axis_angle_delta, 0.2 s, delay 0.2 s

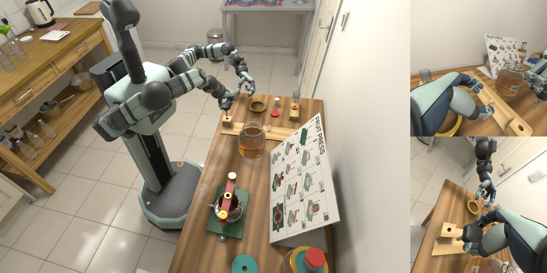R 337 218 174, -1 0 -100, 31 95 0, 41, tips 13 12 105, 20 66 106, 5 66 105, -8 35 48. L 360 362 149, 9 -82 -57, -99 -11 0, 41, tips 13 -12 105, 20 -66 105, 5 -66 105, -8 -34 55. Base. Camera 774 -509 894, -43 52 -74, 84 54 -10

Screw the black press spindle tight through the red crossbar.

right position: 4.3 -7.3 5.0; rotation: 0.00 0.01 -1.00 6.5; gripper: 2.6; thumb: 0.2 2.2 -0.5; index: -0.1 -1.2 -0.2; middle: 0.0 -1.1 -0.3; ring: 0.0 -0.1 0.1
left gripper: 4.1; thumb: 0.0 0.1 0.0; index: 0.0 0.0 0.0; middle: 0.0 -0.1 0.0; ring: 0.0 0.0 0.0
base: 0.0 0.0 0.0
